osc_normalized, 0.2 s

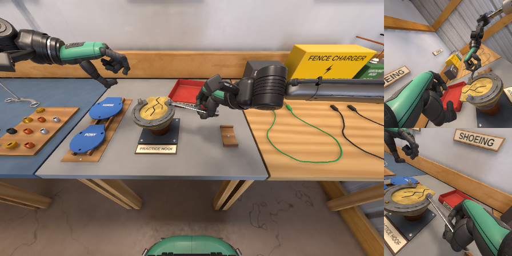R 504 -22 97, 8 40 -91, 95 26 20, 0, tips 18 40 106, 19 50 107, 7 45 62, -10 44 55, -22 42 50. L 553 207 187, 17 -50 -85, -26 81 -53, 16, tips 17 -25 107, 17 -69 108, 6 -43 74, -10 -40 66, -21 -39 60. Base. Head 0 34. Camera 184 0 371, 68 0 -73, 0 -100 0

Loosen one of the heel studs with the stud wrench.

[0.081, -0.018, -0.003, 0.010, 0.007, 0.212, 1.00, 0.000, 0.000, 0.000, 0.000, 0.001, 0.000, 0.000, 0.000, 0.000, 0.000, 0.000, 0.000, 0.000, 0.000, 0.000, 0.000, 0.000, 0.000, 0.000, 0.000, 0.000, 0.67, 0.000, 0.000, 0.000, 0.000, 0.000, 0.000, 0.000, 0.000, 0.000, 0.000, 0.000, 0.000, 0.000, 0.000, 0.000, 0.000, 0.000, 0.000, 0.000, 0.000]
